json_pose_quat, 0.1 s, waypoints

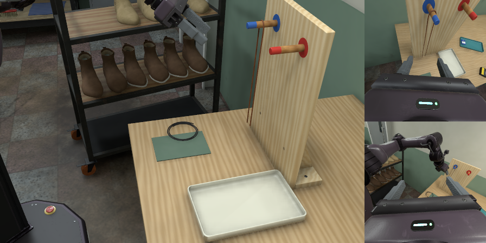R 314 78 1292, 10 98 -18, 95 -4 31, 110. L 537 427 1166, 68 38 -64, 52 -85 5, 64. Camera 1033 -237 1528, -52 61 -60, 76 64 0
{"right": {"position": [0.314, 0.078, 1.292], "rotation": [0.348, -0.481, -0.598, -0.539], "gripper": 0.110}, "left": {"position": [0.537, 0.427, 1.166], "rotation": [0.094, -0.867, -0.255, -0.417], "gripper": 0.064}}

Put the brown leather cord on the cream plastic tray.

{"right": {"position": [0.314, 0.077, 1.292], "rotation": [0.348, -0.480, -0.598, -0.540]}, "left": {"position": [0.573, 0.428, 1.154], "rotation": [0.130, -0.853, -0.308, -0.401]}}
